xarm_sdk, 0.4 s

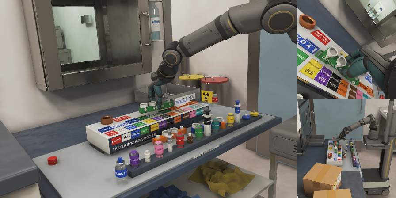R 546 290 888, 0 0 -100, 99 -12 0, 14, tips 13 26 104, 19 53 105, 6 53 105. Base. Camera -174 867 1145, 77 -58 -25, -61 -79 -7
arm.set_servo_cartesian([545.9, 289.9, 887.7, -180.0, 0.2, 83.3])
arm.set_gripper_position(152)
arm.move_thumb(13.0, 26.1, 104.4)
arm.move_index(19.4, 53.4, 105.0)
arm.move_middle(5.5, 53.0, 105.5)
base.move(0.0, 0.0, 0.0)

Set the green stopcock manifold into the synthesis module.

arm.set_servo_cartesian([552.5, 300.4, 881.0, -180.4, 0.1, 89.9])
arm.set_gripper_position(0)
arm.move_thumb(14.5, 49.1, 95.5)
arm.move_index(18.1, 42.6, 101.4)
arm.move_middle(4.4, 41.6, 100.4)
base.move(0.0, 0.2, 0.0)
